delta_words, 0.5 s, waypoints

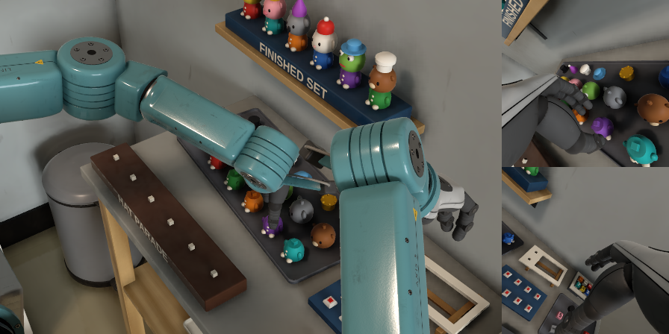R 187 582 518, 0 100 0, 82 0 57, 96, tips 15 -12 123, 21 106 124, 4 106 125. L 33 776 776, -1 100 0, 0 0 -100, 44, tips 15 -17 124, 24 -76 125, 7 -76 125. Base. Camera 832, 0 66 75, 100 0 0

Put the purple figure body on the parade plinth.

R right 0 L right 1 down 21 away 1 tipaway 0 close 10t500495500i500505500m500505500 B500500500
